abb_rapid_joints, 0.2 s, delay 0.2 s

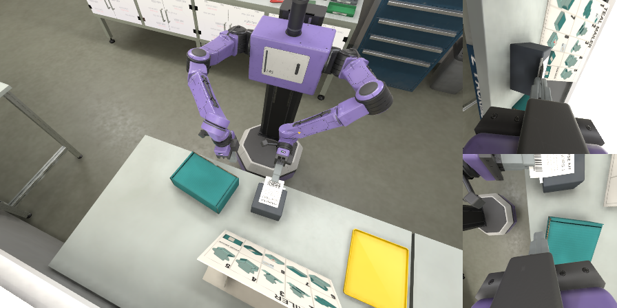R joints 103 18 81 60 -34 -101 -25, 613 -55 168, -3 25 -97, 99 11 0, 0. L joints 113 23 39 116 -16 90 17, 596 123 85, 96 4 -26, 26 1 97, 0. Torso joints 697. Base. Camera 1023 127 958, -47 -21 -86, -38 93 -2
T_ROB_R: MoveAbsJ [102.9,17.7,81.0,59.7,-33.6,-100.5,-24.5], vmax, fine, tool0;
T_ROB_R: g_MoveTo 0.0;
T_ROB_L: MoveAbsJ [112.6,23.3,39.1,116.1,-16.2,89.8,17.3], vmax, fine, tool0;
T_ROB_L: g_MoveTo 0.4;
Set_torso [697.5];
Set_base [0.0,0.0,0.0];

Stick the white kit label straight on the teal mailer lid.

T_ROB_R: MoveAbsJ [103.0,17.9,81.0,60.1,-33.7,-100.4,-24.4], vmax, fine, tool0;
T_ROB_R: g_MoveTo 0.1;
T_ROB_L: MoveAbsJ [114.1,23.7,39.1,117.9,-15.7,90.5,16.7], vmax, fine, tool0;
T_ROB_L: g_MoveTo 3.0;
Set_base [-0.2,0.0,0.0];
